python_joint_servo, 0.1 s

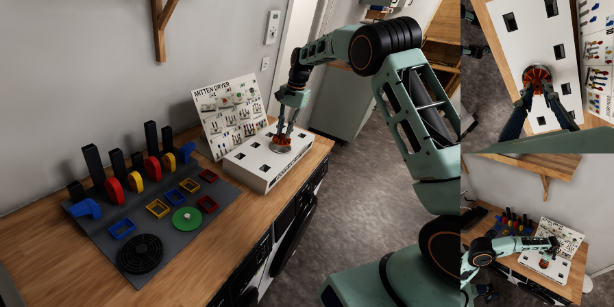R joints -8 47 -20 68 17 67 43, 646 -33 151, 0 1 -100, 82 57 1, 23. Torso joints 424. Base. Camera -52 450 604, 76 -29 -58, -29 -95 9
arm.servo_j([-0.141, 0.823, -0.358, 1.188, 0.289, 1.175, 0.744])
arm.gripper.move(0.023)
torso.move(0.424)
base.move(0.000, 0.000, 0.000)

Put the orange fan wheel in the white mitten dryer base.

arm.servo_j([-0.143, 0.830, -0.356, 1.204, 0.291, 1.148, 0.743])
arm.gripper.move(0.000)
